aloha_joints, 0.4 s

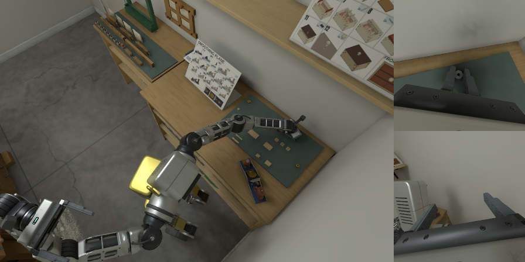R joints 59 146 46 71 -37 115 -159, -39 -273 683, 97 6 -24, 8 -99 7, 110. L joints 59 53 -57 38 -125 43 28, 583 646 25, 50 40 -77, 62 -78 0, 19. Torso joints 437. Base. Camera 314 -164 1321, -23 41 -88, 93 37 -7
[1.022, 0.933, -0.997, 0.662, -2.173, 0.749, 0.492, 0.17, 1.032, 2.540, 0.809, 1.236, -0.650, 2.004, -2.770, 1.00, 0.437, 0.000, 0.000, 0.000]

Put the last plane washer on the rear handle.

[0.988, 1.056, -0.998, 0.939, -2.145, 0.858, 0.513, 0.14, 1.032, 2.540, 0.809, 1.236, -0.650, 2.004, -2.770, 1.00, 0.437, 0.000, 0.000, -0.001]
